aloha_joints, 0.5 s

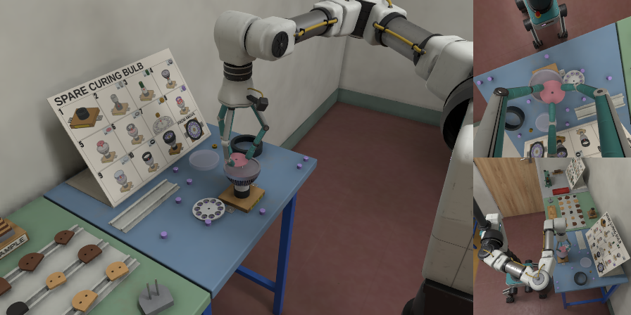R joints 103 40 -90 123 98 -91 42, 504 -86 136, 0 1 -100, 76 65 1, 42, tips 0 -27 199, 24 14 199, -24 14 199. Torso joints 284. Base. Camera 100 528 644, 45 -69 -57, -83 -55 0
[1.803, 0.701, -1.566, 2.152, 1.705, -1.587, 0.739, 0.24, 0.000, -0.027, 0.199, 0.024, 0.014, 0.199, -0.024, 0.014, 0.199, 0.284, 0.000, 0.000, 0.000]

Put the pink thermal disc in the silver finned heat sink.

[1.794, 0.735, -1.567, 2.183, 1.704, -1.591, 0.692, 0.16, 0.000, -0.021, 0.198, 0.019, 0.011, 0.197, -0.019, 0.011, 0.198, 0.284, 0.000, 0.000, 0.000]
